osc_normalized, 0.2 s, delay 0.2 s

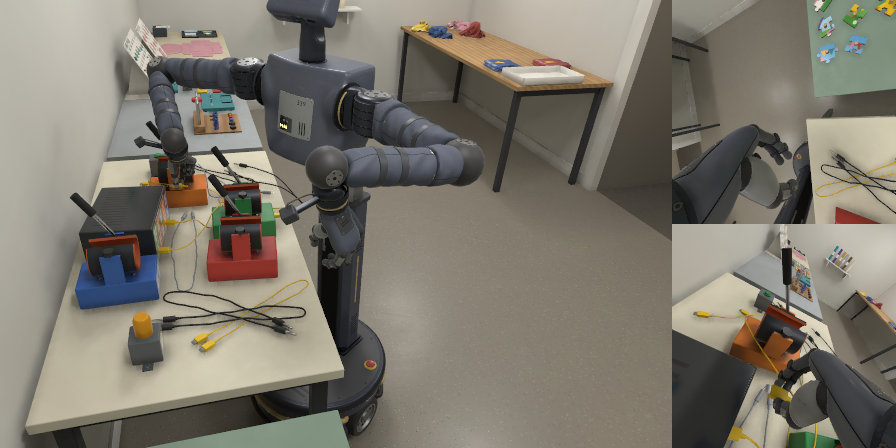R 252 -399 952, 7 -9 -99, -76 -65 0, 12, tips 14 34 123, 24 60 125, 7 62 125, -10 42 56, -22 42 51. L 440 371 1134, -23 -63 -74, 13 -78 61, 28, tips 15 -25 124, 24 -69 126, 6 -68 125, -10 -40 66, -22 -39 60. Base. Camera 1092 905 1711, -68 -52 -52, -63 78 4

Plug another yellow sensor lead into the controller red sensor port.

[0.154, 0.240, -0.127, 0.001, -0.006, 0.016, 1.00, 0.000, 0.000, 0.000, 0.000, 0.000, 0.000, 0.000, 0.000, 0.000, 0.000, 0.000, 0.000, 0.000, 0.000, 0.000, 0.000, 0.000, 0.000, 0.000, 0.000, 0.000, 0.42, 0.000, 0.000, 0.000, 0.000, 0.000, 0.000, 0.000, 0.000, 0.000, 0.000, 0.000, 0.000, 0.000, 0.000, 0.000, 0.000, 0.000, 0.000]
